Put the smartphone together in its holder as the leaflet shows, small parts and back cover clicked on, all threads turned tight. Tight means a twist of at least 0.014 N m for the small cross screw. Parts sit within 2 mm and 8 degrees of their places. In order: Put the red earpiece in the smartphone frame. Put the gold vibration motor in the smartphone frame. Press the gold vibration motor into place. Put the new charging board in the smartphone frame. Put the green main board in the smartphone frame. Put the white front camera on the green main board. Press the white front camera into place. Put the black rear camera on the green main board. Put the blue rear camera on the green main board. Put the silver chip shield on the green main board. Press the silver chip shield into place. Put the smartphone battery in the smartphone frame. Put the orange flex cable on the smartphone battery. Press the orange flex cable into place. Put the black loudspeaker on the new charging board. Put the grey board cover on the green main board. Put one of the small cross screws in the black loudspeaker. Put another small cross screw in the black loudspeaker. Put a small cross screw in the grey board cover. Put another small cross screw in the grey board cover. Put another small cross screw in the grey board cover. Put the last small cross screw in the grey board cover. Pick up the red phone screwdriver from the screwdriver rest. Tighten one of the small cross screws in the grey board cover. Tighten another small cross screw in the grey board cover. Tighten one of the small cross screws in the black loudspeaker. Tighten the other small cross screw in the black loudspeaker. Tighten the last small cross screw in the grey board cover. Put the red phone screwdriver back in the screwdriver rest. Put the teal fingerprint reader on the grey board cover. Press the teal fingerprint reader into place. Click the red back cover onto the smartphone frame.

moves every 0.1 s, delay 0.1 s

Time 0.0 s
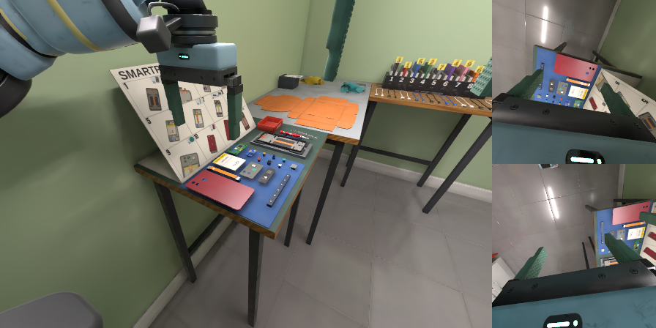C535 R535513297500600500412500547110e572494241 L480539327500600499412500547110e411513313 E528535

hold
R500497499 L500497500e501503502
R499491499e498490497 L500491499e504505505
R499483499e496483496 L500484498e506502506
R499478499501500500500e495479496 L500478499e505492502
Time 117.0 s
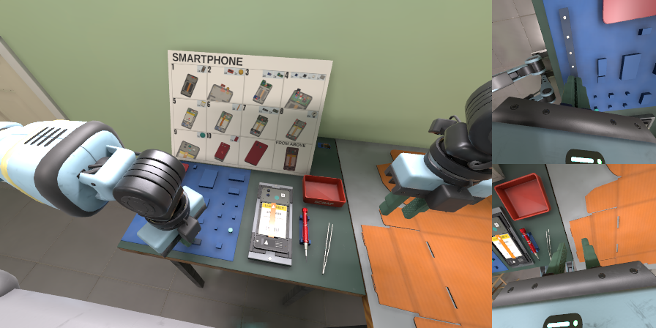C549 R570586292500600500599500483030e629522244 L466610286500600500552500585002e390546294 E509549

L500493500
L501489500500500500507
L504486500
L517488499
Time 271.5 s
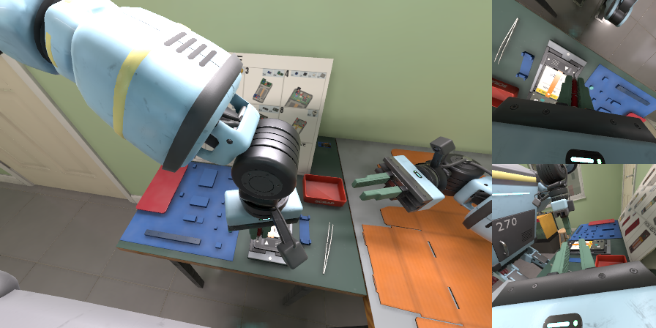C549 R556583303402500482482500598020e628572239 L504597285500600499400500491010e439503296 E509549

L500503500500558500500
L500503499500560500500e495515507
L500503499499560500500
L500503499499561500500e496515506
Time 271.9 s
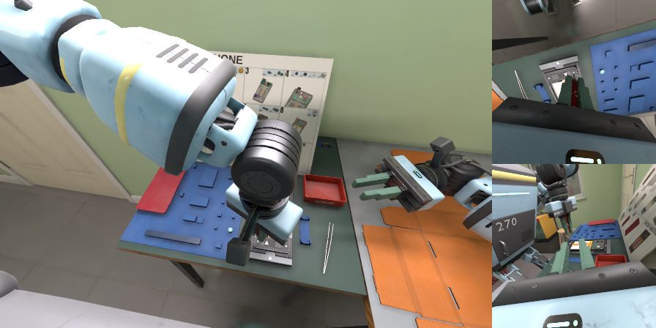C549 R556583303402500482482500598020e628572239 L504597285500600499427500568010e436510300 E509549

L500504499499561500500
L500504499499560500500e498511504
L500504499499560500500e498512504
L500504498499561500500e497511504
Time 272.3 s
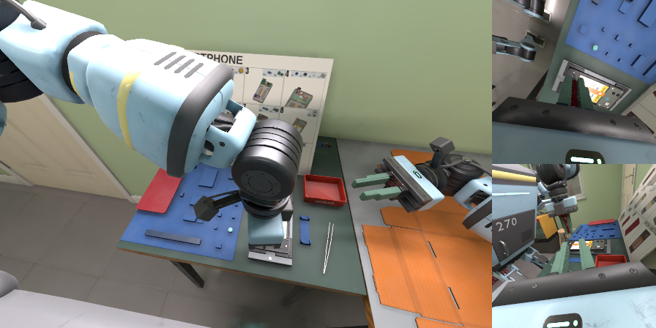C549 R556583303402500482482500598020e628572239 L504597285499600499508501600010e434515302 E509549

L500504498499561499500e496512504
L500504498499561499500e496513504
L500504499499560500500e499511503
L500504499500560500500e498511503
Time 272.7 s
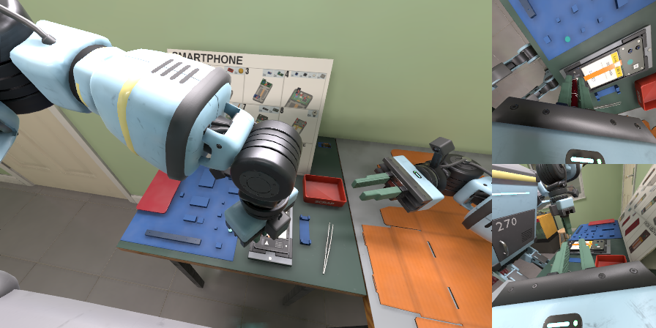C549 R556584303402500482482500598020e628572239 L504597285500600499583501555010e433520303 E509549

L499504499500561500500e497511503
L499504499499560500500e497512503
L500504499499559500500e499509502
L500504499499558500500e499509502
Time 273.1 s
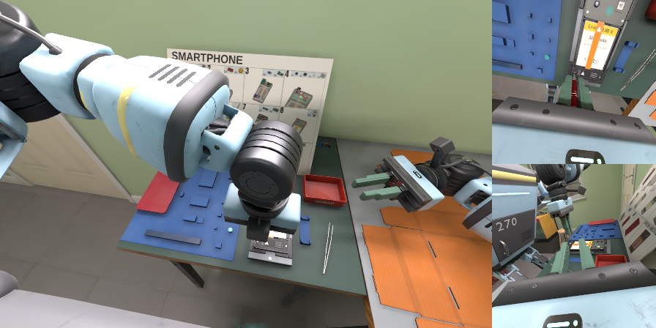C549 R556583303402500482482500598020e628572239 L504597285499600500596500470010e432523304 E509549

L500504499499558500500e498508502
L500504499499558500500e499510502
L500504499499558500500e498509502
L500504499499557500500e498510502
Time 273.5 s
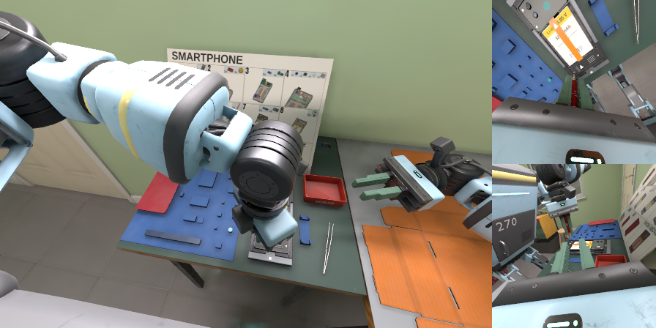C549 R556583303402500482482500598020e628572239 L504597285499600500540500408010e432526305 E509549

L500501499499541500500e499506501
L500498499
L500497499499487500500
L500497500500461500500e499493499
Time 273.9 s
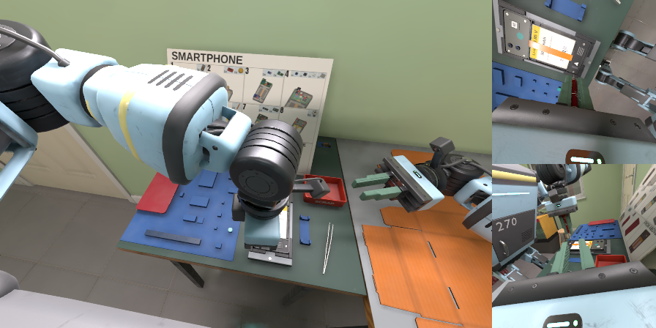C549 R556583303402500482482500598020e628572239 L504596285499600499497499400010e431528305 E509549

L500499500500447500500
L500500500500444500500e501491498
L500500500500443500500
L500499500500441500500e501492498
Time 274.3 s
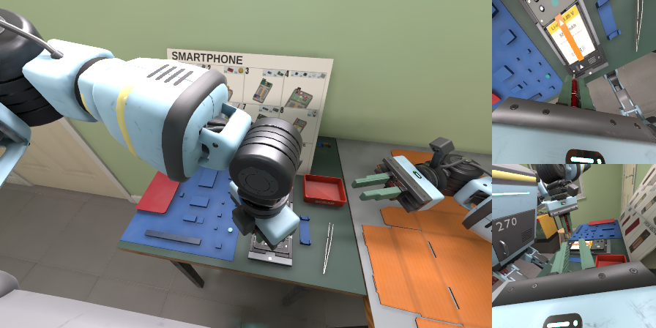C549 R556583303402500482482500598020e628572239 L504596285500600499568499427010e431525305 E509549

L500499499500440500500
L501499499500440501500e503490498
L501500500500440501500
L501500501500440500500e503490497
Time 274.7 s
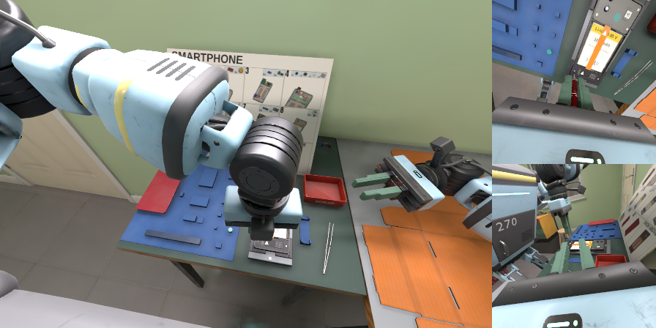C549 R556583303402500482482500598020e628572239 L504596284499600499600501507010e432522304 E509549

L500500500500440500500
L500499500500441500500e502490497
L500499500500441500500e503488496
L500500500500440500500
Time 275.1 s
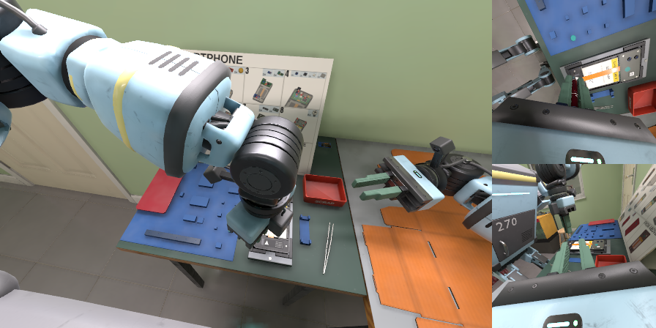C549 R556583303402500482482500598020e628572239 L504595285500600499557501582010e433517303 E509549

L500500500500440500500e503489496
L500500501500440500500e504486495
L501499501500440500500
L500499500499440500500e505487494
